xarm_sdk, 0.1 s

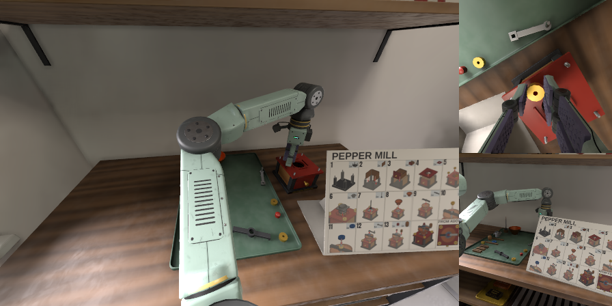R 745 -205 127, -1 0 -100, 95 -31 -1, 23. Base. Camera 244 5 494, 82 5 -57, 6 -100 0
arm.set_servo_cartesian([744.7, -204.8, 127.4, -179.5, 0.1, 71.9])
arm.set_gripper_position(163)
base.move(0.0, 0.0, 0.0)

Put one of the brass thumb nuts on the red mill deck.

arm.set_servo_cartesian([787.4, -250.5, 130.5, -180.0, 0.0, 87.9])
arm.set_gripper_position(127)
base.move(-0.2, 0.0, 0.0)
